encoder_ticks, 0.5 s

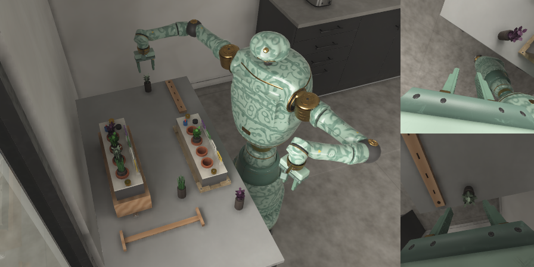R joints 83 100 -82 77 -118 104 -125, 286 -691 161, 0 1 -100, 94 -35 -1, 70. L joints 82 90 -62 126 144 -128 -100, 330 408 242, -1 0 -100, -5 -100 0, 38. Torso joints 352. Base. Camera 1163 839 1438, -44 -53 -72, -77 64 0
2988,3188,1116,2926,701,3227,627,70,2983,3068,1347,3479,3688,593,908,38,352,0,0,2048

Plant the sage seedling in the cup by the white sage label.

2976,3173,1095,2876,720,3185,610,70,2983,3067,1347,3479,3688,592,909,38,352,0,0,2048
